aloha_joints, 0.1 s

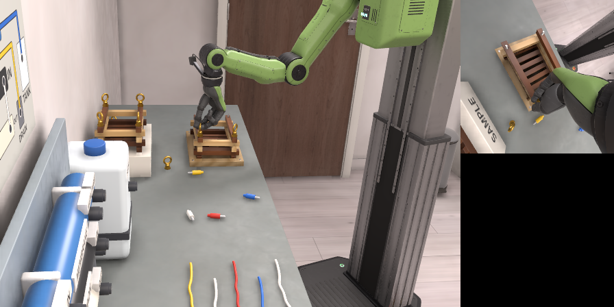R joints 32 0 77 -108 170, 588 -177 122, 59 11 -80, -78 -14 -60, 0, tips 12 38 125, 22 54 125, 5 48 123, -10 40 66. Torso joints 871. Base. Camera 1179 1281 784, -39 -81 -43, -91 42 5
[0.550, -0.003, 1.342, -1.891, 2.961, 0.00, 0.012, 0.038, 0.125, 0.022, 0.054, 0.125, 0.005, 0.048, 0.123, -0.010, 0.040, 0.066, 0.871, 0.000, 0.000, 0.000]

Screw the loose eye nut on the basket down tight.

[0.550, -0.011, 1.346, -1.896, 2.964, 0.06, 0.009, 0.033, 0.125, 0.022, 0.054, 0.124, 0.005, 0.049, 0.123, -0.010, 0.040, 0.066, 0.871, 0.000, 0.000, 0.000]
